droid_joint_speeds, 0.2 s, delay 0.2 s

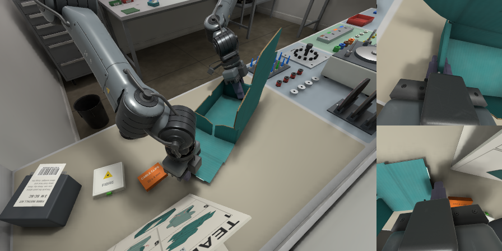R joints 12 17 -18 59 -41 -59 28, 424 -268 26, -1 0 -100, 40 -92 0, 0. L joints -10 16 -63 81 49 -48 46, 265 112 31, 45 16 -88, 40 -92 3, 13. Torso joints 684. Camera 634 -366 496, -57 33 -75, 55 83 -5

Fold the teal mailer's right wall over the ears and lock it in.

[-0.05, -0.02, -0.03, 0.08, 0.02, -0.04, 0.04, 1.00, -0.01, 0.00, 0.00, 0.02, 0.01, 0.00, 0.01, 1.00, 0.000]
